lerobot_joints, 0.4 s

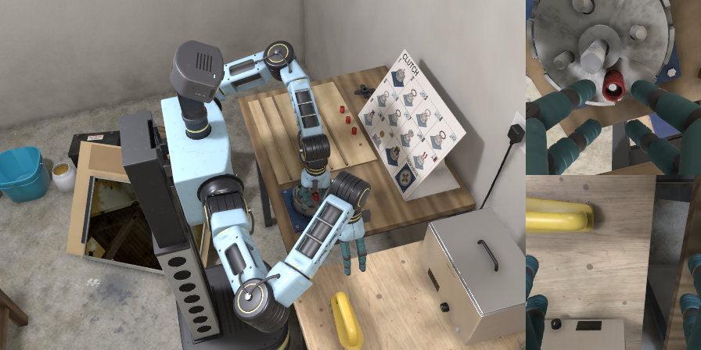R joints -6 93 33 123 -72 110 128, 340 -360 252, 0 0 -100, 0 100 0, 112, tips 19 -66 131, 19 66 131, -19 66 131, -19 -66 131. L joints 107 0 -105 97 -74 74 73, 346 -89 106, 0 0 -100, 94 -34 0, 26, tips 18 21 131, 19 -21 131, -19 -18 130, -19 18 130. Torso joints 702. Base. Camera 70 -996 1335, 9 64 -76, 97 -23 -8
{"right_j1.pos": -5.8, "right_j2.pos": 93.4, "right_j3.pos": 32.8, "right_j4.pos": 122.9, "right_j5.pos": -71.6, "right_j6.pos": 110.2, "right_j7.pos": 127.5, "right_grip.pos": 100, "right_thumb_x.pos": 18.6, "right_thumb_y.pos": -65.9, "right_thumb_z.pos": 131.1, "right_index_x.pos": 18.6, "right_index_y.pos": 65.8, "right_index_z.pos": 131.2, "right_middle_x.pos": -18.6, "right_middle_y.pos": 65.8, "right_middle_z.pos": 131.2, "right_ring_x.pos": -18.6, "right_ring_y.pos": -65.8, "right_ring_z.pos": 131.2, "left_j1.pos": 107.4, "left_j2.pos": -0.2, "left_j3.pos": -104.7, "left_j4.pos": 97.5, "left_j5.pos": -73.8, "left_j6.pos": 73.5, "left_j7.pos": 73.0, "left_grip.pos": 24, "left_thumb_x.pos": 18.5, "left_thumb_y.pos": 21.2, "left_thumb_z.pos": 131.1, "left_index_x.pos": 18.6, "left_index_y.pos": -21.3, "left_index_z.pos": 131.3, "left_middle_x.pos": -18.6, "left_middle_y.pos": -17.9, "left_middle_z.pos": 130.1, "left_ring_x.pos": -18.6, "left_ring_y.pos": 18.2, "left_ring_z.pos": 129.9, "t1.pos": 701.7, "forward.pos": 0.0, "left.pos": 0.0, "turn_left.pos": 0.0}

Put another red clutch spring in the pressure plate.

{"right_j1.pos": -5.8, "right_j2.pos": 93.4, "right_j3.pos": 32.8, "right_j4.pos": 122.9, "right_j5.pos": -71.6, "right_j6.pos": 110.2, "right_j7.pos": 127.5, "right_grip.pos": 100, "right_thumb_x.pos": 18.6, "right_thumb_y.pos": -65.8, "right_thumb_z.pos": 131.2, "right_index_x.pos": 18.6, "right_index_y.pos": 65.7, "right_index_z.pos": 131.2, "right_middle_x.pos": -18.6, "right_middle_y.pos": 65.7, "right_middle_z.pos": 131.2, "right_ring_x.pos": -18.6, "right_ring_y.pos": -65.7, "right_ring_z.pos": 131.2, "left_j1.pos": 108.0, "left_j2.pos": 0.3, "left_j3.pos": -104.0, "left_j4.pos": 97.6, "left_j5.pos": -73.2, "left_j6.pos": 74.3, "left_j7.pos": 72.7, "left_grip.pos": 25, "left_thumb_x.pos": 18.5, "left_thumb_y.pos": 22.1, "left_thumb_z.pos": 131.0, "left_index_x.pos": 18.6, "left_index_y.pos": -22.6, "left_index_z.pos": 131.2, "left_middle_x.pos": -18.6, "left_middle_y.pos": -21.9, "left_middle_z.pos": 131.1, "left_ring_x.pos": -18.6, "left_ring_y.pos": 21.4, "left_ring_z.pos": 131.3, "t1.pos": 701.7, "forward.pos": 0.1, "left.pos": 0.0, "turn_left.pos": 0.0}
